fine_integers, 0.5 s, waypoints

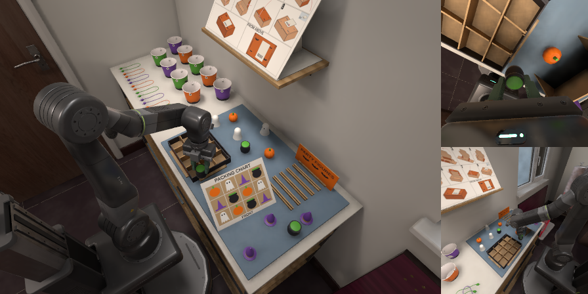R 374 52 115, -13 -11 -99, 62 -79 1, 41. Base. Camera 184 -447 883, 31 55 -78, 84 -54 -4
37440,5164,11511,29000,10023,-2481,4084,0,0,0

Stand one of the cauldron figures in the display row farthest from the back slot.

37279,13911,12343,31102,2357,-2620,3593,3,3,-1
